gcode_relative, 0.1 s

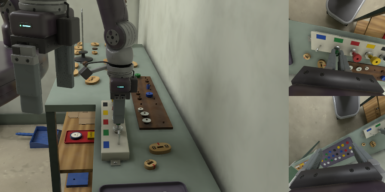R 353 -216 264, 0 0 -100, 0 100 0, 94. L 377 87 74, -1 0 -100, -33 94 0, 13. Base. Camera 572 -602 442, -17 91 -39, 98 20 5

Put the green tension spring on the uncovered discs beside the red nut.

T2 G91 G1 X0.2 Y0.2 Z-2.4 A0.0 B0.0 C0.0 S9.7
